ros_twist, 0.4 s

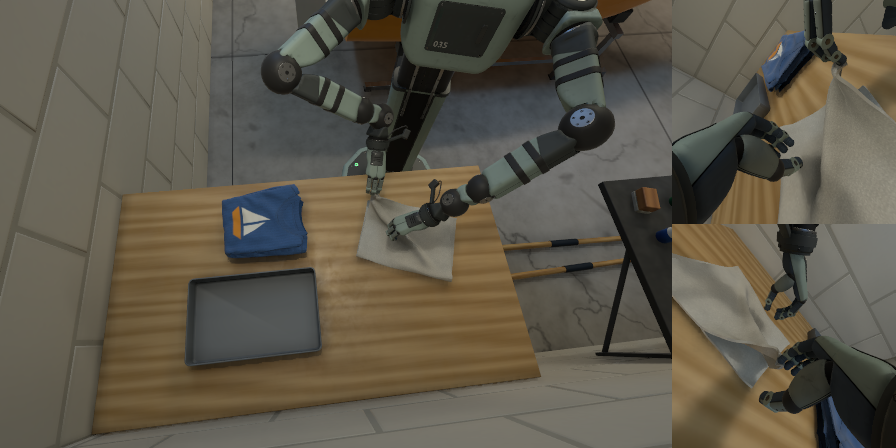R 372 -126 94, 14 1 -99, 99 9 14, 44, tips 12 11 104, 18 67 105, 3 68 106, -10 68 102. L 505 -42 80, 2 -6 -100, -40 92 -7, 16, tips 13 -25 104, 18 -54 105, 3 -55 105, -11 -54 102. Base. Camera 855 -200 982, -35 -3 -94, -16 99 3

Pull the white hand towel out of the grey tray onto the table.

right_twist: {linear: {x: 0.000, y: 0.000, z: 0.000}, angular: {x: 0.00, y: 0.00, z: 0.00}}
right_gripper: {position: 0.043}
right_thumb: {thumb_x: 0.000, thumb_y: 0.000, thumb_z: 0.000}
right_index: {index_x: -0.002, index_y: 0.001, index_z: 0.000}
right_middle: {middle_x: 0.000, middle_y: -0.005, middle_z: 0.000}
right_ring: {ring_x: 0.000, ring_y: 0.000, ring_z: 0.000}
left_twist: {linear: {x: 0.030, y: -0.103, z: -0.043}, angular: {x: 0.03, y: 0.02, z: -0.44}}
left_gripper: {position: 0.013}
left_thumb: {thumb_x: 0.000, thumb_y: -0.011, thumb_z: -0.002}
left_index: {index_x: 0.000, index_y: 0.004, index_z: 0.000}
left_middle: {middle_x: 0.000, middle_y: 0.004, middle_z: 0.000}
left_ring: {ring_x: 0.000, ring_y: 0.000, ring_z: 0.000}
cmd_vel: {linear: {x: 0.000, y: 0.000}, angular: {z: 0.000}}
